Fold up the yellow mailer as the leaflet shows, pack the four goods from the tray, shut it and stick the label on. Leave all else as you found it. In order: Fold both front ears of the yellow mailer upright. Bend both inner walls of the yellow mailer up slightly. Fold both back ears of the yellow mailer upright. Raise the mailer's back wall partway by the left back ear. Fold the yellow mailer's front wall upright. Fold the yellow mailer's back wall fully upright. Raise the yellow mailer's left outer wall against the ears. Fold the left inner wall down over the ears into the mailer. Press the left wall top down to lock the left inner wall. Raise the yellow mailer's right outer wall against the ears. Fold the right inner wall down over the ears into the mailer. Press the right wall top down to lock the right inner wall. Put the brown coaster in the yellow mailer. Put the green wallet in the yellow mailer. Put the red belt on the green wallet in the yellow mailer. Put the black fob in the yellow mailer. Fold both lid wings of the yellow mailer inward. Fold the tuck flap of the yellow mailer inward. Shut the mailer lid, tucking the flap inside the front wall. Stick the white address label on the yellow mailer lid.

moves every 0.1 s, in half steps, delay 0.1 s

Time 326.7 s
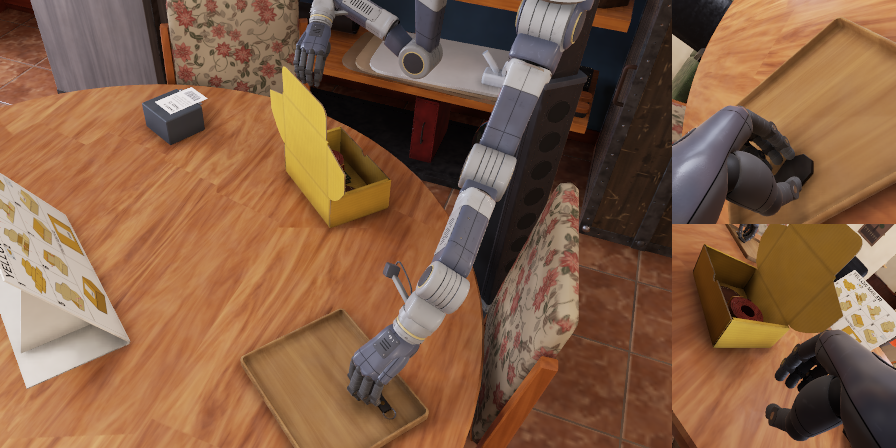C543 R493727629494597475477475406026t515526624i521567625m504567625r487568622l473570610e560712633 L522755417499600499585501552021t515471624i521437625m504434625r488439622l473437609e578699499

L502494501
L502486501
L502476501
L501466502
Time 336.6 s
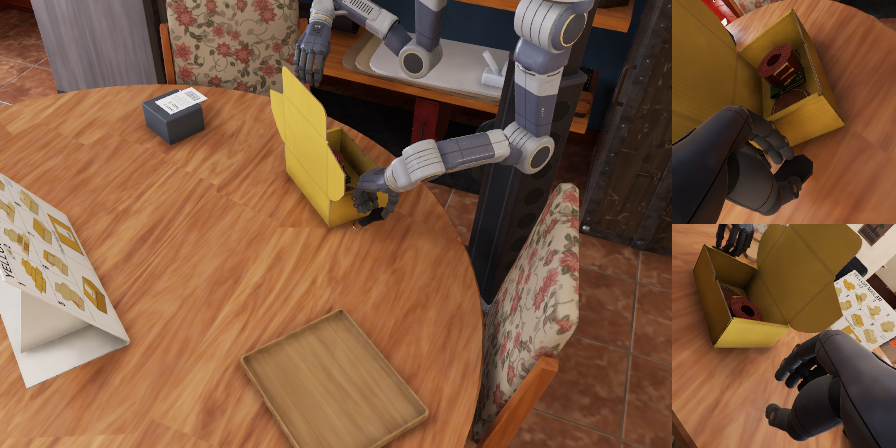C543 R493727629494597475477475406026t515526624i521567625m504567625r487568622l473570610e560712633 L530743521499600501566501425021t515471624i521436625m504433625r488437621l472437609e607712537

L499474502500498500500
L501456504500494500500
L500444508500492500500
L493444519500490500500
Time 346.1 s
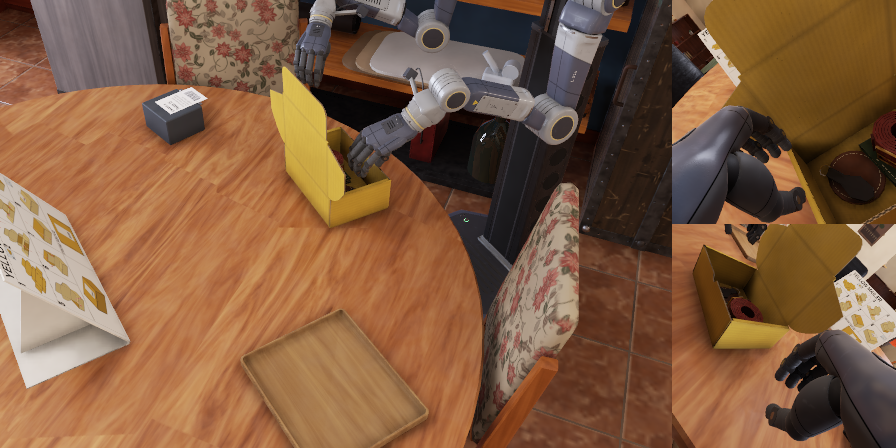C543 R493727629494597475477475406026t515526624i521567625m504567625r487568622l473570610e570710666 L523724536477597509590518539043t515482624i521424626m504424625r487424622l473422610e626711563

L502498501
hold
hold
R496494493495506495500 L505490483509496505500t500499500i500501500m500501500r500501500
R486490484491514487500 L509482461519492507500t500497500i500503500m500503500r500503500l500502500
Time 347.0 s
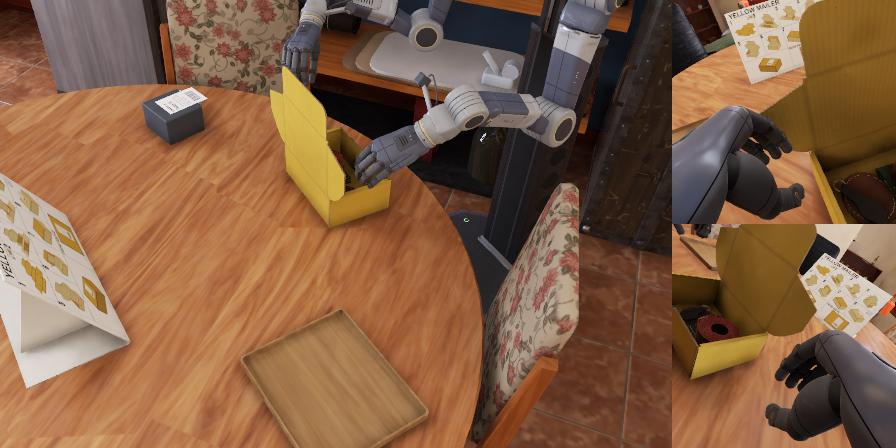C543 R486723621507592462452470417026t515526624i521567625m504567625r487568622l473570610e565709665 L525716521463587533583515554036t515478624i521428626m504427625r487427622l473424610e624709559

R457472454471546456500 L487474423555478524500t499500500i500501500m499500500
R457474454471546456500 L473486442550478523500t500496499i500503499m500502499r500503500l500503500
R459474455471546456500 L471494465539484517500t500499500i500502500m500503500
R461474455473546457500 L478498481526490512500i500501500m500501500
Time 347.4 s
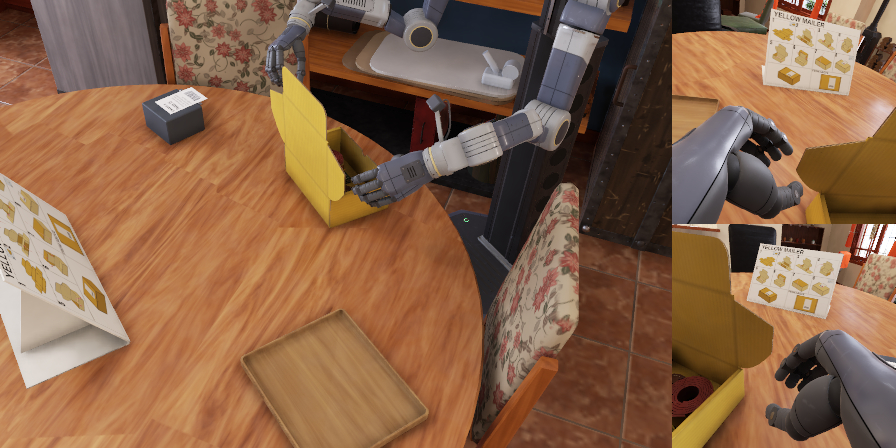C543 R477717610519577439419477446026t515526624i521567625m504567625r487568622l473570610e561708662 L520710506443561555571503570030t515475624i521431625m504429625r487431622l473429610e619706551

R462476458474544459500 L490498493511494505500t501495499i500502500m500501500
R466476459475538464500 L500500500t500501500i500499500
R475482470481530474500 Lt500497500i500502500m500501500
R485488481488520484500 Lt500502501i500500501m500502500
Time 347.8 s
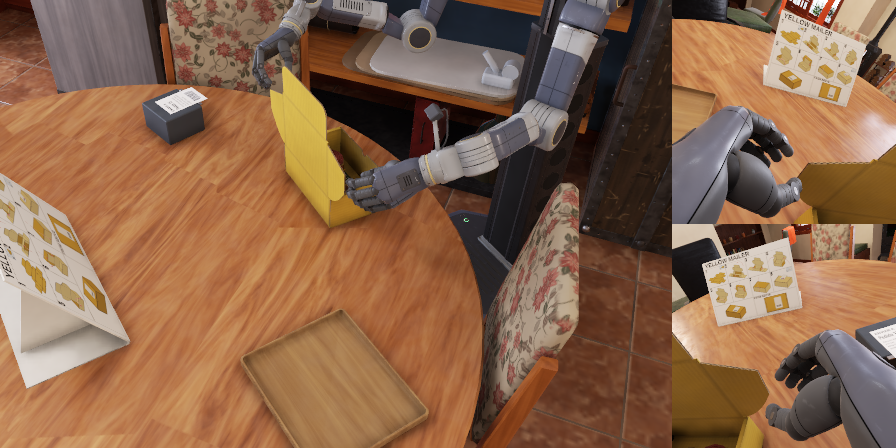C543 R468711600517558421403495475026t515526624i521567625m504567625r487568622l473570610e559707658 L517710505439554558569500572026t515473623i521432625m504430625r488432622l473429610e617706550

R492494491494510492500 L502500501500500500500t500499500i500501500m500500501
R499496498 Lt500502500i500499500m500502500
Lt500501500m500501500
hold
hold
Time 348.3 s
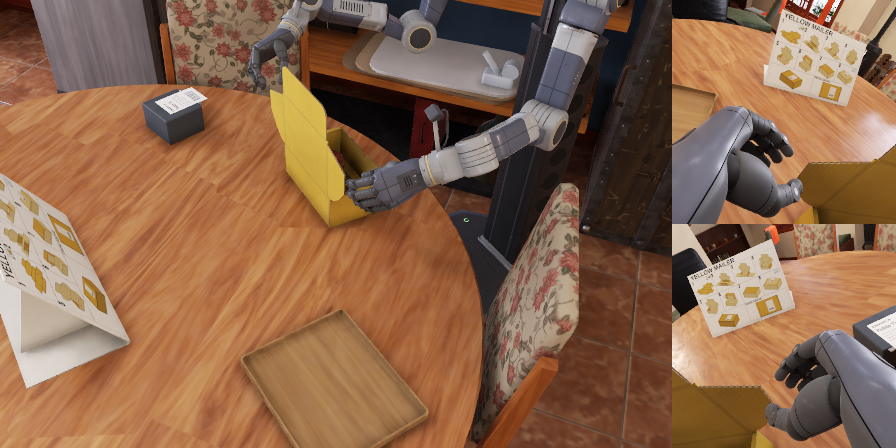C543 R467710598515554417402500482026t515526624i521567625m504567625r487568622l473570610e559706657 L517710505439554558569500572027t515474624i521432625m504432625r488432622l473429610e617706550

hold
L501498502
R501498502
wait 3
R504504495l500499500 L496504505t500499500i500501500r500501500l500501500
R506510485t500501500r500498500l500498500 L490508512t500495499i500504499m500502499r500502500l500502500
R507516475t501505499i500498499m500499499 L484516520t500499500i500501500m500501500
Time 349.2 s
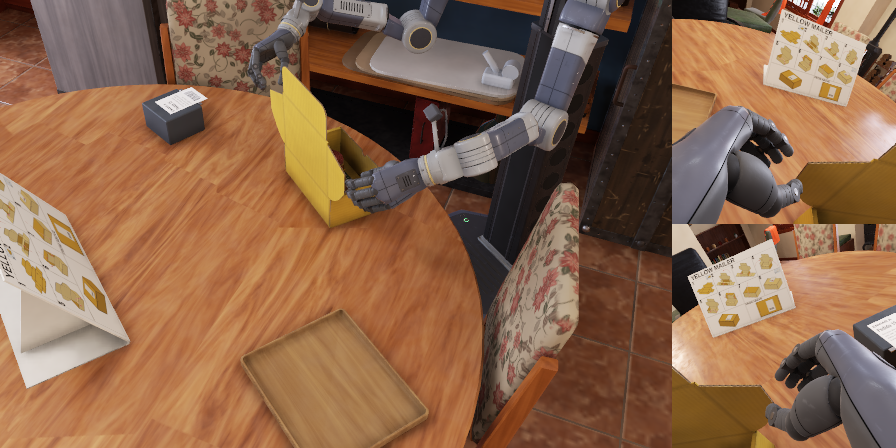C543 R467711597515554417402500482026t515526624i521567625m504567625r487568622l473570610e559706657 L517711505439555558569500573026t515473624i521433625m504432625r488432622l473430610e617706550

R506520471t500502500i500498500m500498500r500498500l500498500 L478520525t500495499i500503499m500502500r500502500l500502500
R509522467t500504499 L476522526t500501500i500499500m500499500
R509520467t500500501r500499500l500498500 L476520524t500495500i500503500m500501500l500502500
R507516475t500502500 L482516520t500502501i500499501
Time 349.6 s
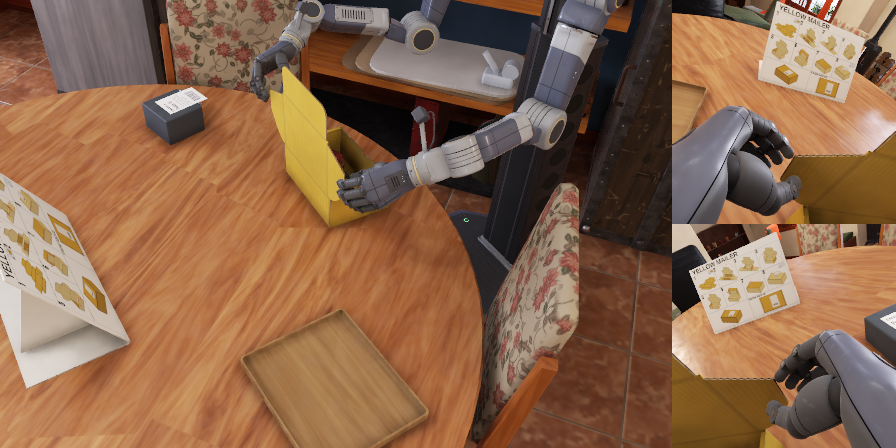C543 R468715590515554417402500482020t515530624i521566625m504565625r487566622l473568610e560707656 L512716510439555558569500572021t515470623i521435625m504433625r488434622l472432610e616706552

R505512483t501507498i500496499m500498499 L487510515t500495499i500502500m500502500
R503506490t500499500i500499500m500499500 L493504509t500501500i500501500m500500501
Lt500494499i500504499m500501500
L502498501t500501501i500501500
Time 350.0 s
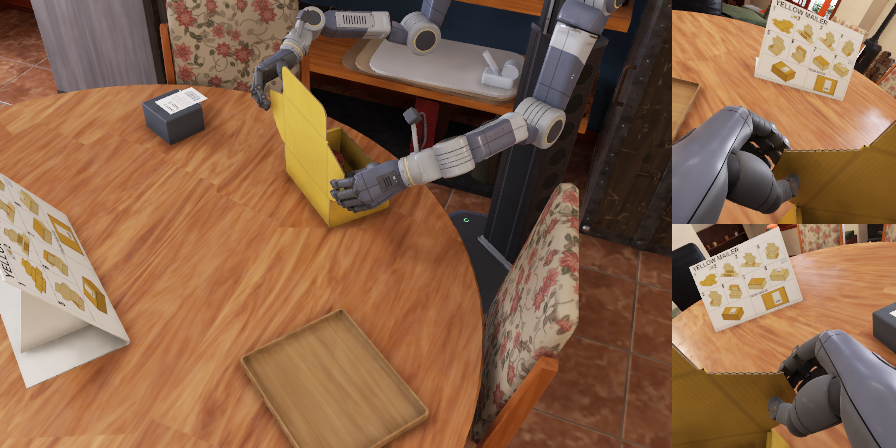C543 R469718587515554417402500482016t515532623i521564625m504564625r487565622l473567610e561707655 L509718513439555558569500572018t515468623i521437625m504434625r488434622l472433610e616706553

Rt500502500i500497500m500496500r500496500l500495500 Lt500500501i500503500m500505500r500504500l500505500
Rt500504500i500496500m500495500r500495500l500494500 Lt500499501i500503501r500505500l500506500
Ri500496500m500495500r500495500l500494500 Lm500505500r500505500l500506500
Rt500503500i500496500m500495500r500495500l500494499 Lt500496500i500505500m500505500r500505500l500506500
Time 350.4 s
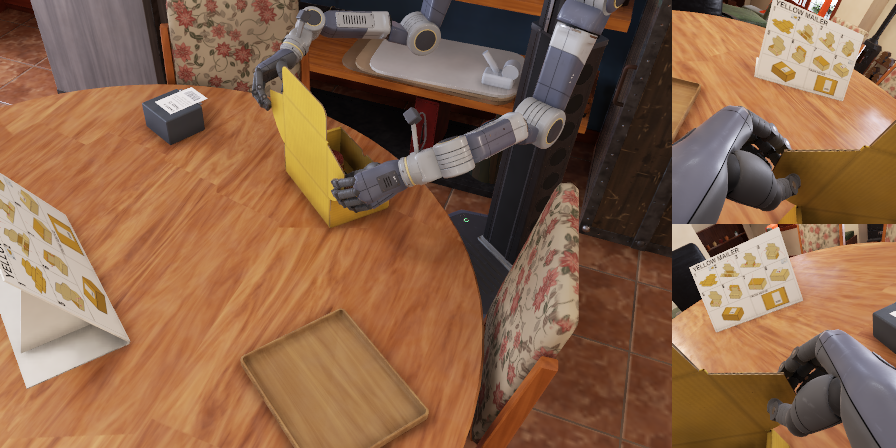C543 R469718587515554417402500482013t515532624i521561625m504560625r487562622l473562610e561707655 L509718513439555558569500572012t515467624i521440626m504439625r488438622l472438610e616706553

Rt500503500i500496500m500495500r500495500l500494500 Lt500496500i500506500m500505500r500505500l500506500
Rt500503500i500495500m500495500r500495500l500494500 Lt500496500i500506500m500505500r500505500l500506500
Rt500503500i500495500m500495500r500499500l500495500 Lt500496500i500506500m500505500r500503500l500505499
Rt500503500i500495500m500495500 Lt500501500m500505500r500500499
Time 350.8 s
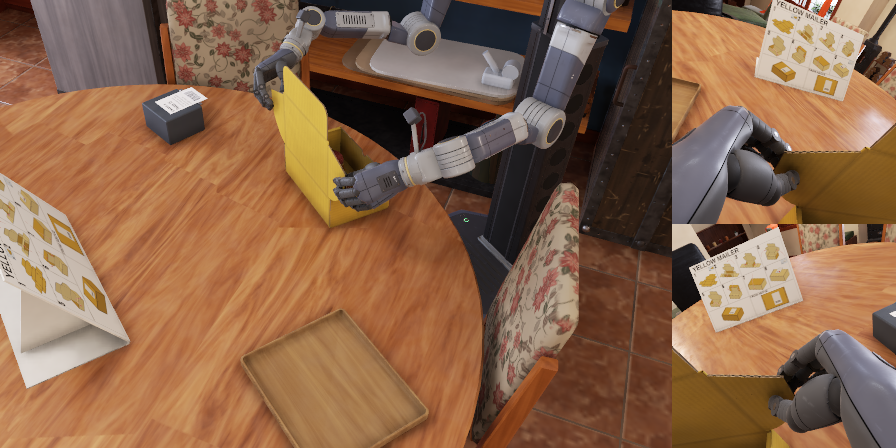C543 R469718587515554417402500482005t515536624i521556625m504555625r487556622l473555610e561707655 L509718513439555558569500572003t515463625i521446626m504444626r487443622l472445610e616706553

Rt500499500i500495500m500499500 Lt500496499i500503499m500501499r500502499l500504500
Rt500505499i500498499m501498499r500498499l500498500 Lt501489496i499505497m500501498
Rt501512496i500496497m501497497 Lt502482493i499507496m500502497
Rt502517494i500494497m501495497 Lt502482493m500504498
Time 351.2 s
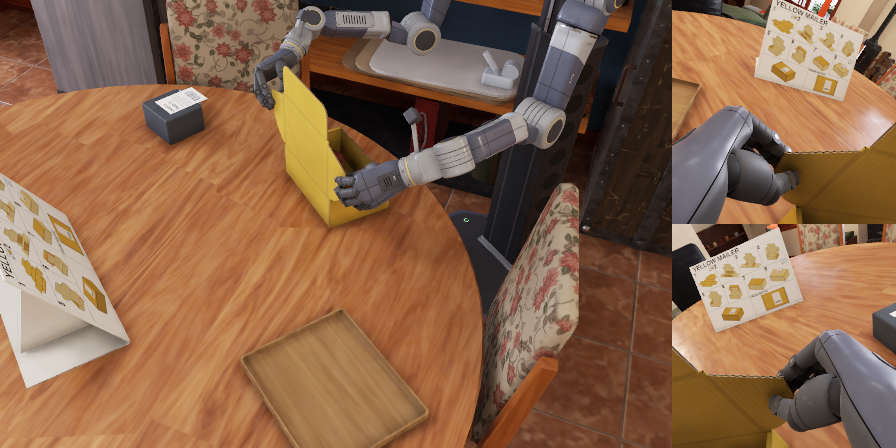C543 R469718587515554417402500482001t515536624i521552625m504554626r487556621l473552609e561707655 L509718513439555558569500572000t515462624i521449625m504445625r487444622l472449610e616706553

R504498501i500494497r501498499 L504498501t502484494i499508497r501503499
R509498505500506500500i499493497m500494497l500499500 L507498504500494500500
R515498504500512500500 L512498510500486500500
R527498506500522500500 L519500520500478500500
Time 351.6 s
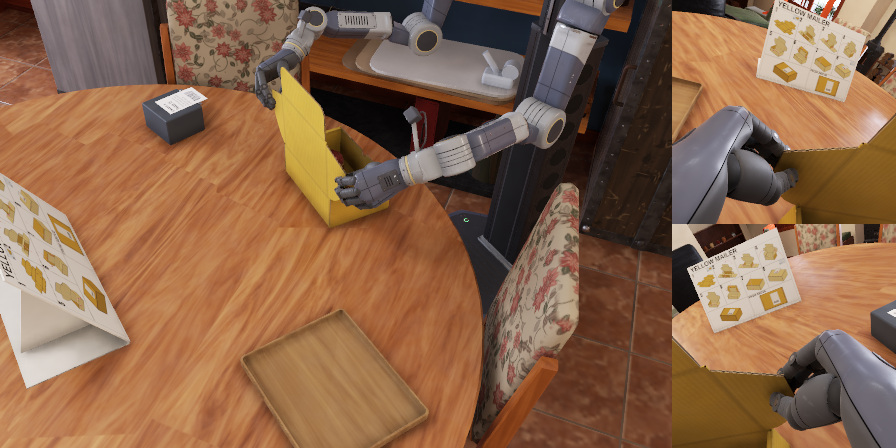C543 R469718587513554417401500485000t515539623i521552624m504553625r488556621l473551609e562707655 L509718513438555556567500574000t515461624i520448625m504446625r488444622l472450610e617707554

R540500505500530500500 L524500532500470500500
R550500500500534500500 L525500543502466501500
R552500492500534500500 L521500550502468501500
R552500484500530500500 L514500554500472500500
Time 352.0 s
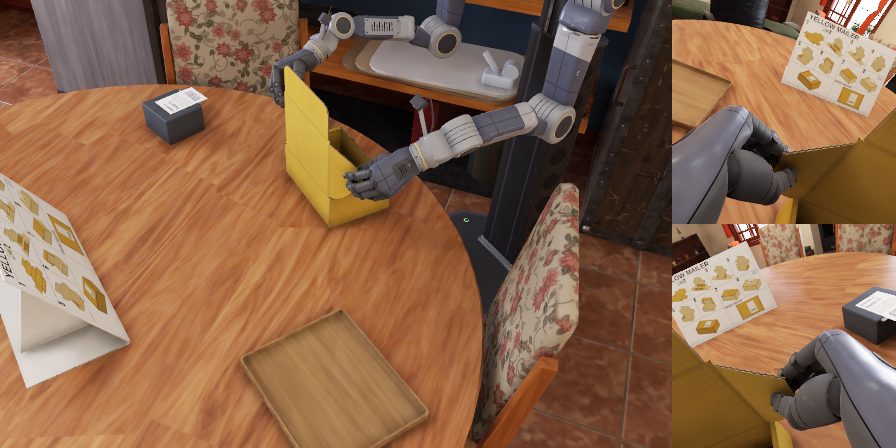C543 R477718588493555417400499508000t515540623i520553624m504553625r488555621l473550609e574711659 L514718518426555540548500588000t515460623i520447626m504446625r488445621l472450610e625711564

R550500477498526499500 L507500556500474500500t502487495i500511495
R546500470498520499500 L498500558502478501500
R543502466500516500500t500513495i500490496m500497499 L494502557499484502500i500511496m501502499
R538504467500512500500i500492497 L493504552499490502500t499486495m501500500
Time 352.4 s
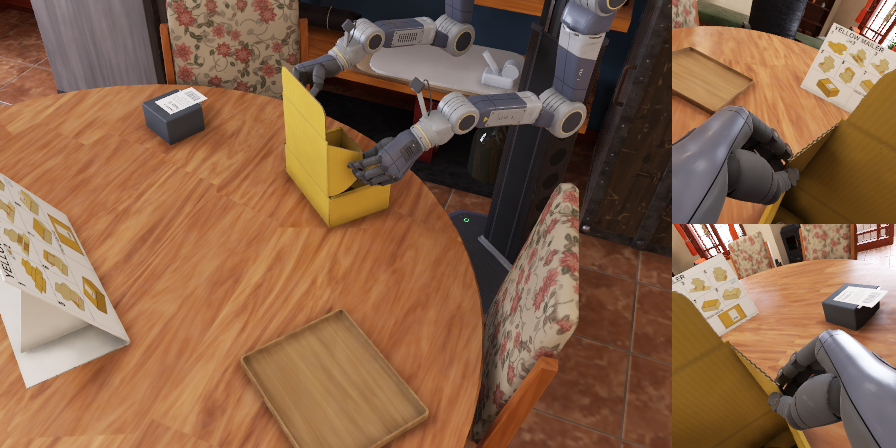C543 R485718584478554419404499526000t517538624i520554625m504551624r488554620l473550609e584712663 L516718528420554525530500595000t517461624i521445626m504448624r488446621l472450610e633712572

R540510470498506501500 L494508550499494502500
R542520477497500503500 L501518548498498506500
R543530487496498505500t496514495i500487496 L510530545498502508500
R538540496494496507500 L515538535498506508500
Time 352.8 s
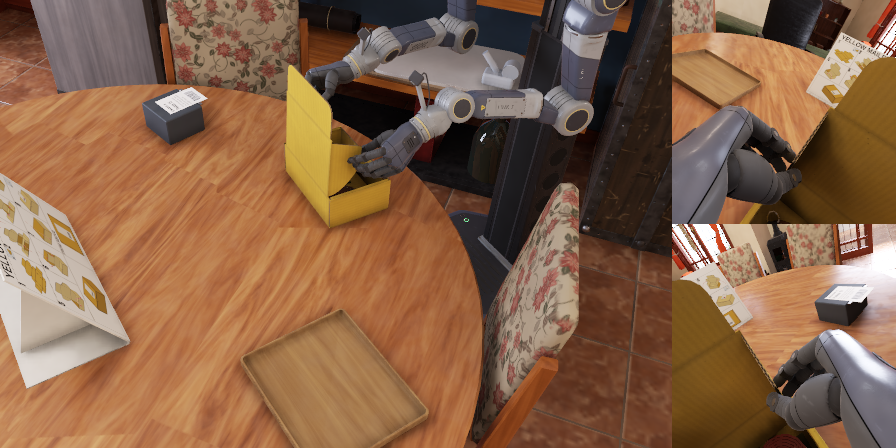C543 R492719582469552421406496534005t518537624i520560627m503555626r488554620l473550609e587712666 L517719534416552517522503597005t518463625i522440628m505445625r488446621l472450610e638712574

R534544499494494507500 L517544528496508505500t496484494
R529546502496494505500 L516548523496506505500
R524546503497494503500 L515546521498506506500
R516538501497494503500 L508540517499506504500
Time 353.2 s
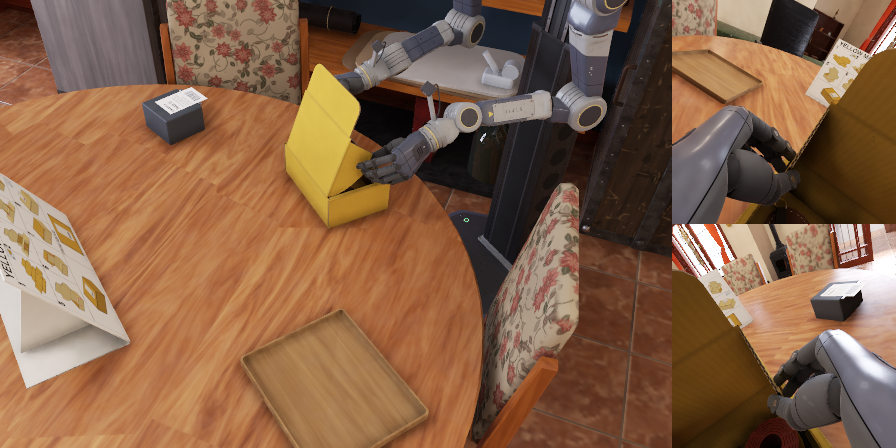C543 R497726585465547419407492535006t516536624i520561627m503555626r488554620l473550609e592711673 L523726537413547516522508597006t516463625i522439628m505445625r488446621l472450610e646711577

R511528497 L502530513
R508520494500494500500 L499522512501506498500
R507514491501494498500
Lt501483494i498519493m499502499
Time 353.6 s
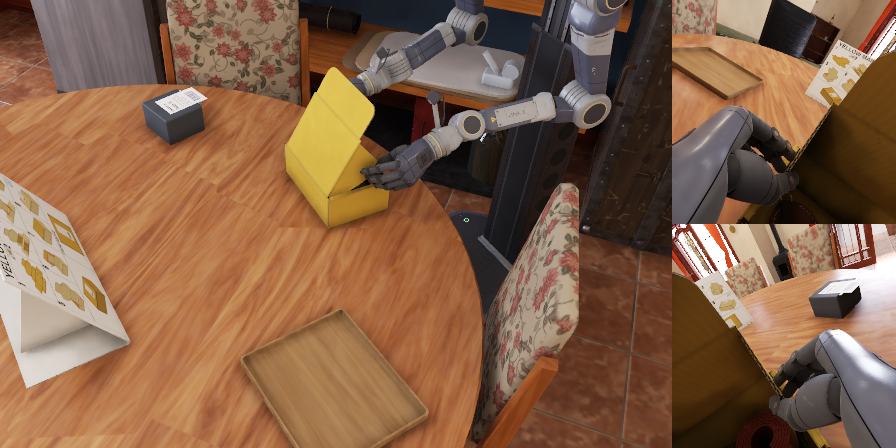C543 R498730586465545418407490534006t514536624i520560627m503555626r488554620l473550609e594711675 L524730538412545516522509597007t514464625i522439628m505445625r488446621l472450610e649710579

hold
hold
R505510491 L492510512
L492512512
R507514491 L494514513
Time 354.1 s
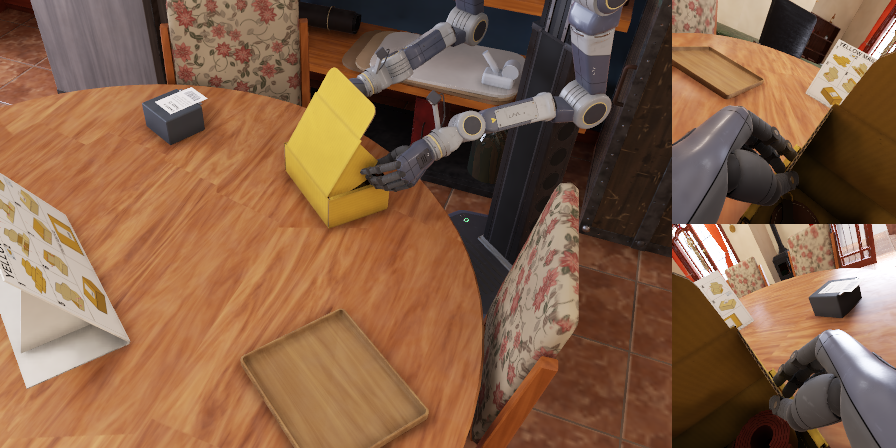C543 R498730586465545418407490534006t514536624i520560627m503555626r488554620l473550609e594711675 L525730537412545516522509597006t514464625i523439628m504446625r488446621l472450610e649710579

R507516491 L494516513t502483494
R507516491 L494516513
hold
Lt503483494i497520493m500500501
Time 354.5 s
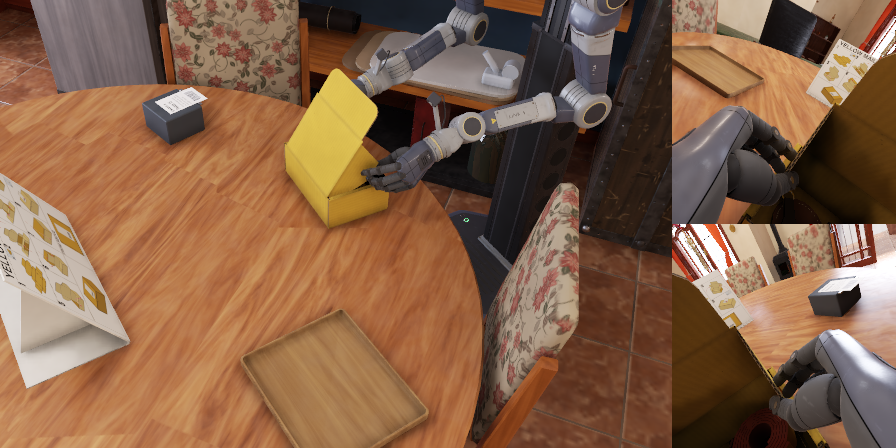C543 R499731586465545418407490534006t514536624i520560627m503555626r488554620l473550609e595711676 L525731538412545516522509597006t514464625i523439628m504446625r488446621l472450610e650710580

Rt501512496i500488496m501495498 L492512514501502498500
Rt500504499i500496499m500498500 L494512515501498496500
Rt500499500i500501500m500501500r500501500l500501500 L494512515501492496500t502485495m501504498
R505508491t500498500i500502500m500503500r500503500l500503500 L494512515501486498500
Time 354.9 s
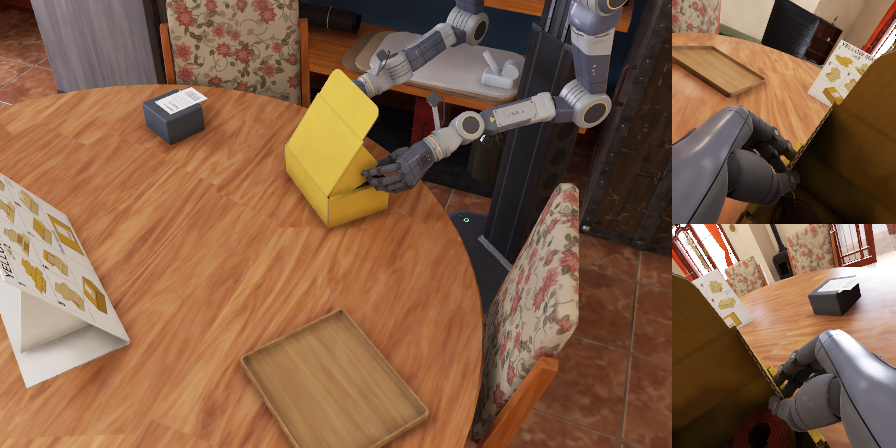C543 R499731586465545418407490534007t514535625i521560627m504555626r488554620l473550609e595711676 L525731538412545514520509598006t515463624i523439628m504446626r488446621l472450610e650710580

Rt500501500i499500500m500501500r500501500l500501500 L494510513499480498500
R502502499t500500499i500500499m500502500r500502500l500502500 L497508512499480498500t502484495i497519493m500503498
R501498504502496499500t500498500i500503500m500504500r500504500l500504500 L497506512501480498500
R503486520508494500500t500493499i500506498m500509499r500508501l499512500 L499506510501486498500i497519492
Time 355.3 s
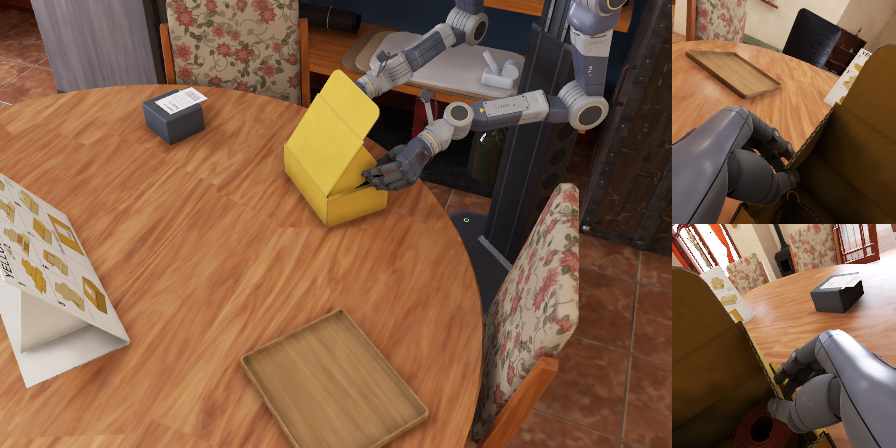C543 R499732585467546417406491533012t514533625i520563627m503556626r488556620l473552609e595711676 L524732539411545500505510599002t516461624i523442627m504447625r488446621l472450610e648711578

R505472535516490501500t500496500i501501499m500505500r500504501l500510500 L500506508501492498500
R502460542525486501500t500494500i501504498m500508500r500507501l500513500 Lt501488495i498520492
R498452543530484502500t501498500i501501499m500504500
R490450535534480504500t501497500i500503500m500506500r500508500l500508500
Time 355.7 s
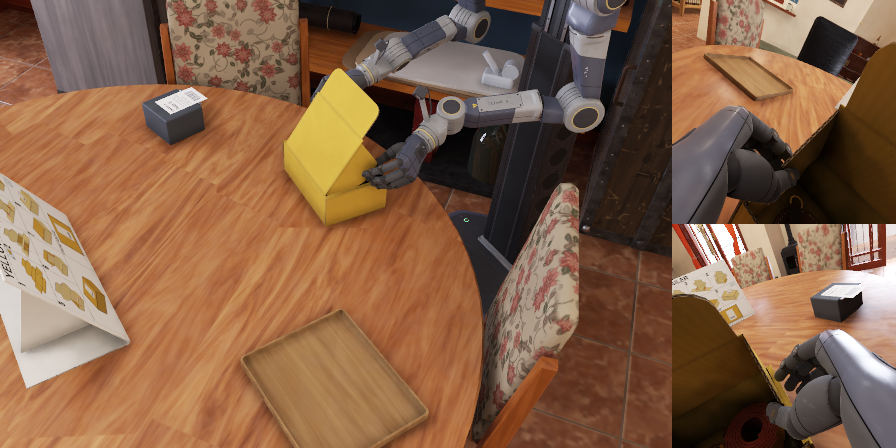C543 R500727592472555421404488525024t514526625i521567626m503564626r488563621l473564609e597710679 L524733539411545493497509600000t517461624i521445626m504448624r488446621l472450610e646711577

R485450523541476503500r500504500 L499504502500500500500
R484448514543474504500t500496500i500504501m501505500r500506500l500505500 Lt499486495i498516493m500500501
R484450512543474504500t500498500i500501500m501502500r500502500l500503500
R486452513543476504500t500495500i500504500m500505500r500505500l500505500
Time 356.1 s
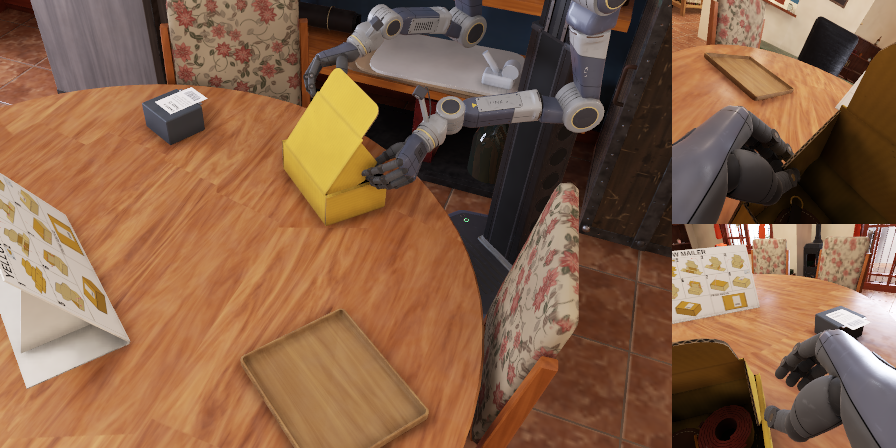C543 R497717598483575436402481505032t515523625i521571626m504570626r488570622l473572609e592711673 L524733540411545493496509600000t517461624i521446626m504449624r488446621l472450610e646711577

R486456513538478505500t500498500i500502500m500502500r500502500l500502500
R489466509530482502500t500496500i500504500m500504500r500504500l500503500
R492478506520488502500
R497490503510494501500
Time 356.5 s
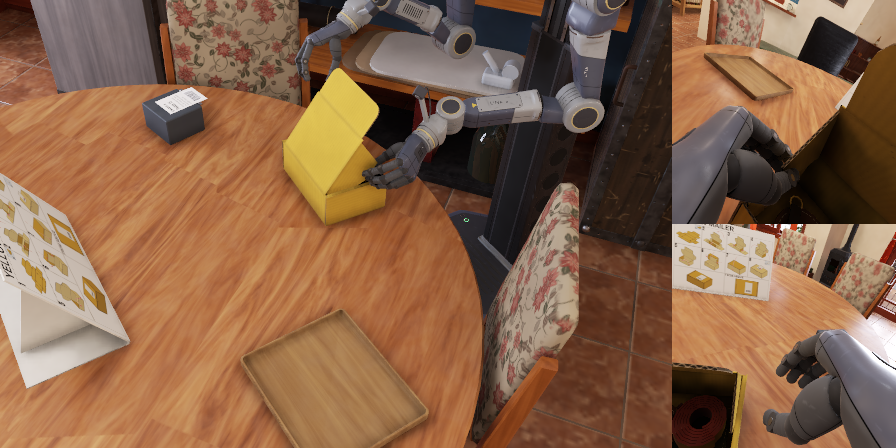C543 R494708601490589456403481483039t515520624i521574626m504574626r488575622l473576609e583711658 L524733540411545493496509600000t517461624i520446626m504448625r488446621l472450610e646711577

hold
hold
R502490494504496501500t500499500i500501500r500501500l500502500e493496479
R500478485508492500500t500497500i500503500m500503500r500503500l500504500 Lt500478490i499521490m500503498r500501500
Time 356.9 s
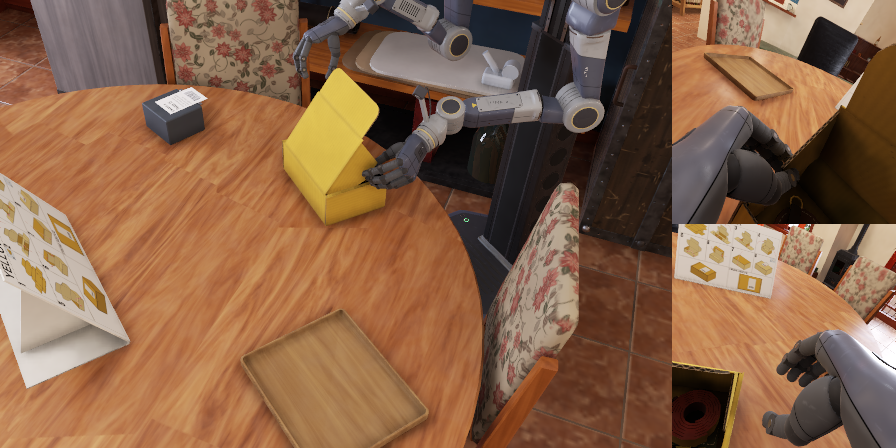C543 R494707602490591460404481480043t515518624i521576626m504576626r488576622l473578609e581711656 L524733540411545493496509600000t516461624i520446626m504448625r488446621l472450610e646711577

R501464475515486500500 L502502501t501470485i499525487m500505497r500502499
R499454466521480500500t500497500r500503500
R499446460523478498500t500496500i500504500m500504500r500504500l499503500 Lt501470485i497526487r500502499
R500444456525476499500i500503500 Lr500501500
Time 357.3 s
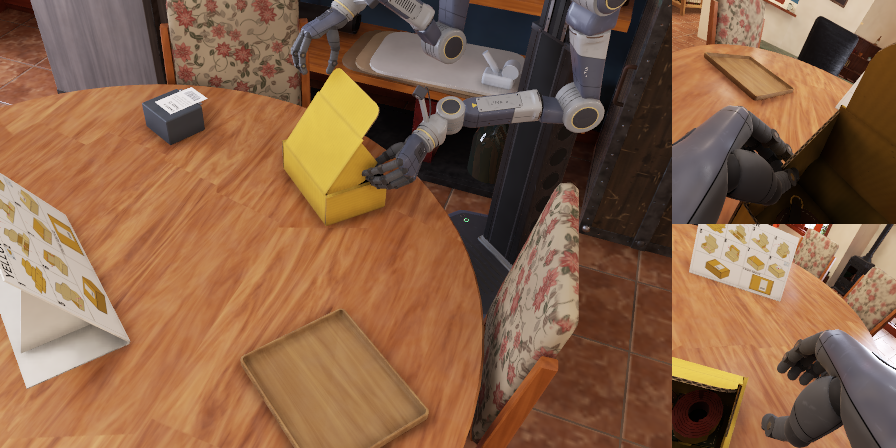C543 R494700597494595469407484468048t515515624i521578626m504579626r488579622l473581609e574708644 L524733540411545493496509600000t517461624i521446626m504449624r488448620l472450610e646711577

R504450451526478497500t500495500i500505500m500505500r500505500l500504500
R508462442524484496500i500503500r500503500
R513484427523492494500t501495500i500505500m500505500r500505500l500505500
R518502414521500493500r500503500
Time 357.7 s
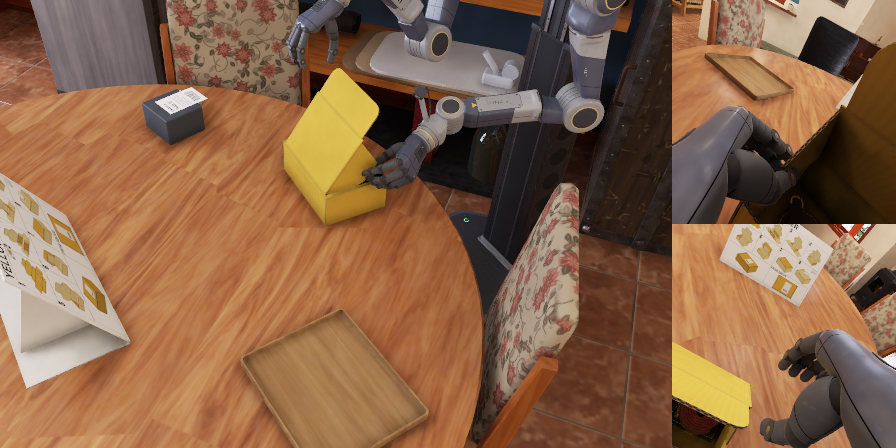C543 R494690586500599487412494452058t514510625i521583626m504584626r488584622l473586609e562699630 L524733540411545492496509600000t517461624i522446626m504449624r488449620l472450610e646711577

R525512405519504493500t500495500i500505500m500504500r500504500l500504499
R534514402514504494500r500503500
R546514397507504496500 Lt500470485m501503499r500501500
R554512399504502499500t500499500
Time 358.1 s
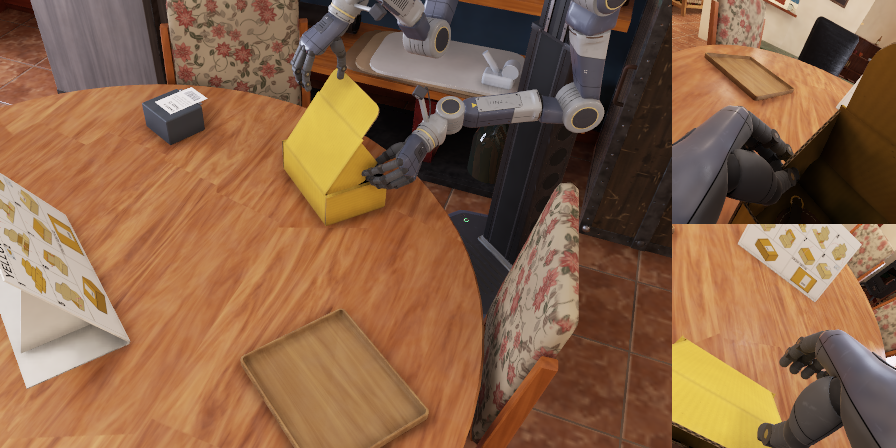C543 R499692567506600502412506453068t515505625i521588626m504588626r488589622l473590609e560691619 L524733540411545492496509600000t517461624i522446626m504449624r488449620l472450610e646711577

R557514418
R554518443
R548528476
R541536503
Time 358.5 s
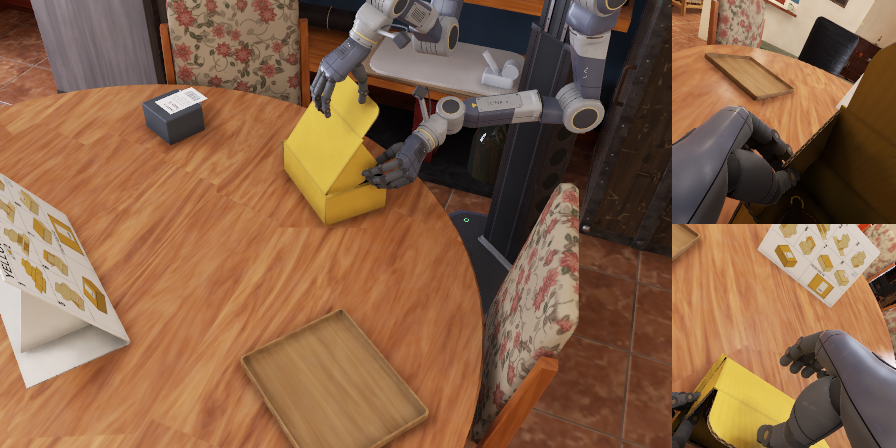C543 R511696548506600504412507454069t515504625i521589626m504589626r488590622l473591608e565687613 L524733540411545493496509600000t517461624i522446626m505449624r488449620l472450610e646711577

R532542518
R523548523
R508552529t501498500
R496552534
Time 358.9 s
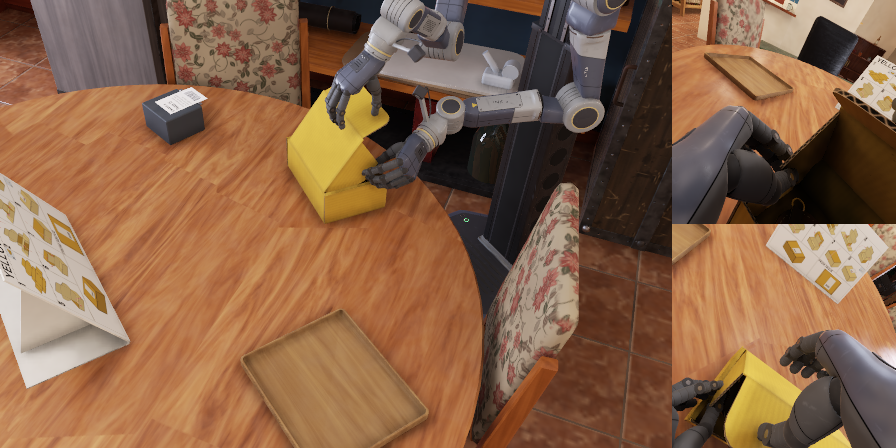C543 R517704550506600503412507454067t516507625i521589626m504589626r488590622l473591608e569693618 L524733540411545493497509600000t516461624i522447626m505449624r488449620l472450610e646711577

R485546537t498497500
R477538537 Lt500469485m500502500r500502499
R471530535t497500500
R470524531
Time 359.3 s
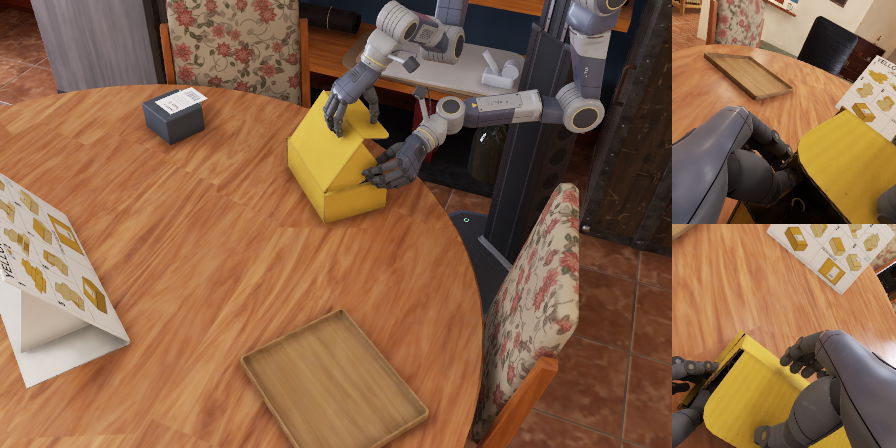C543 R515713556507600504412508454072t517502625i521589626m504589626r488590622l473591608e570698625 L524733540411545493497509600000t516461624i522447626m505449624r488449620l472450610e646711577

R476516524t496503500
R482510518t496505500
Rt496506500
Rt496507500
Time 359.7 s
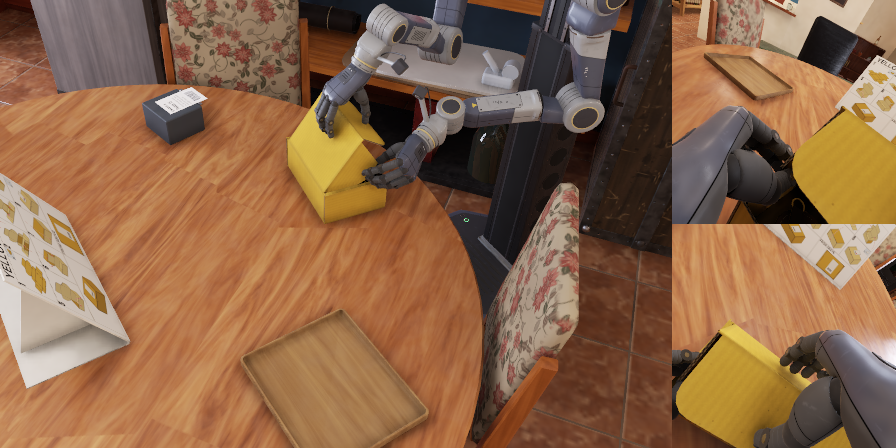C543 R511716561507600504412508454074t516500624i521589626m504589626r488590622l473591608e570700628 L524733540411545493497509600000t516461624i522447626m504449625r488449620l472450610e646711577

Rt497507500
Rt497508500
Rt497508500 Lt499472486i497523488m500500499
R498502506499502502500t497509500 Lt498476489i498521489m500499500
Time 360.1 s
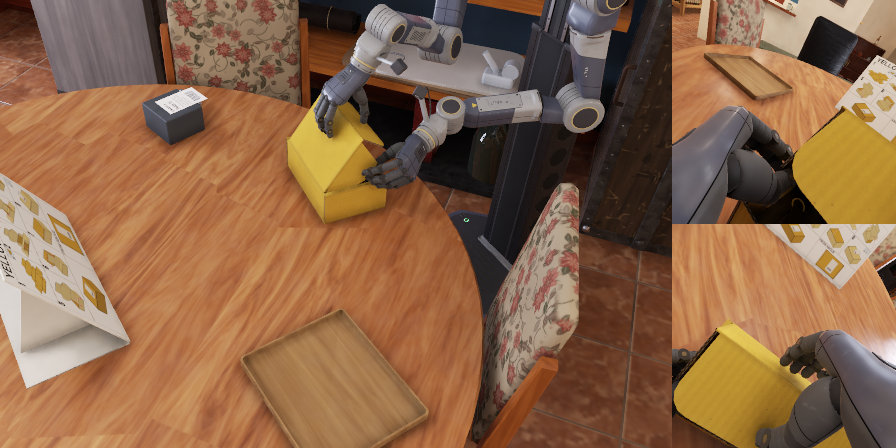C543 R511716561507600504412508454072t515501624i521589626m504589626r488590622l473591608e570700628 L524733540411545493497509600000t516461624i522447626m504449625r488449620l472450610e646711577

R498504506499506502500 Lt497479491i498520490m500498500
R501504504499506502500t498508500 Lt497481492i498518491m500498501r500501500
R503504505500508500500 Lt498486495i500514495m500499501
Lt499495499i500505499m500501500r500501500
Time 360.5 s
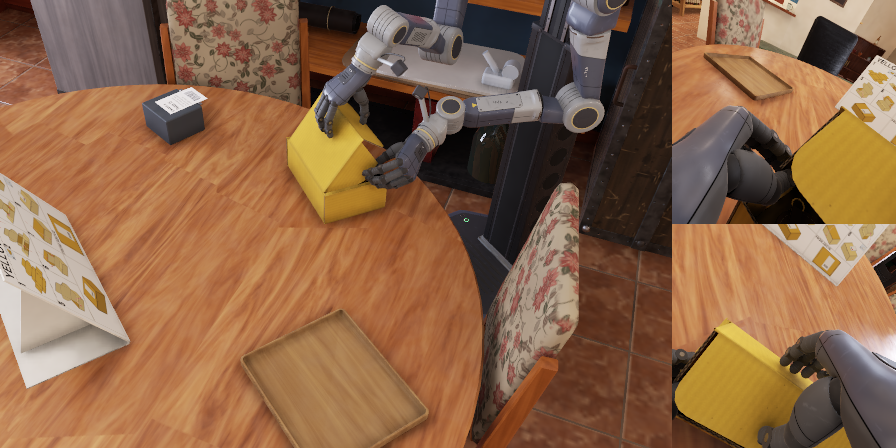C543 R511717561506600503410507457070t514504624i521589626m504589626r488590622l473591608e570700628 L524733540411545493497509600000t515461624i520447626m504448625r488449620l472450610e646711577

R499504504t500506501 Lt500501500i499499500m500500499r500499500l500499500
Rm500500499 Lt500502499i499497499m500498499r500497500l500497500
Rt501505501 Lt500503499i500494500m500496499r500496500l500496500
R498502506 Lt500503500i500494500m500494501r500493501l500495500
